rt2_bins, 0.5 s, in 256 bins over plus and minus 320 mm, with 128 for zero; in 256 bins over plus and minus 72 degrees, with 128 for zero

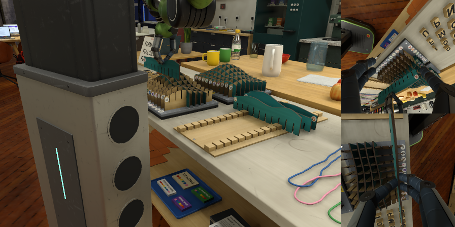R 408 257 195, -17 1 -98, -92 34 17, 0, tips 0 -7 144, 12 8 146, -12 8 146. L 337 486 209, 30 -31 -90, 93 31 20, 94, tips 0 56 146, 12 -55 147, -12 -55 146. Base. Camera -376 -434 381, 72 60 -36, 64 -77 -1

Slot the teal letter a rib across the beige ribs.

0 125 133 113 128 128 128 255 128 128 128 128 128 128 128 128 128 128 128 128 128 128 128 63 128 128 128 128 128 128 128 128 128 128 128 128
